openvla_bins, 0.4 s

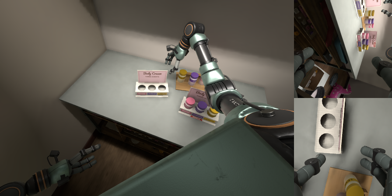R 138 -189 763, -34 52 79, -12 -85 51, 59, tips 0 -39 146, 12 38 146, -12 38 146. L -214 228 507, 69 -17 70, 40 -71 -57, 100, tips 0 59 145, 12 -58 147, -12 -58 147. Base. Camera 1464, 0 -59 -81

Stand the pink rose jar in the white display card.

186 128 135 140 156 80 121 128 128 128 128 128 128 128 128 128 128 128 128 128 128 128 202 128 128 128 128 128 128 128 128 128 128 128 128
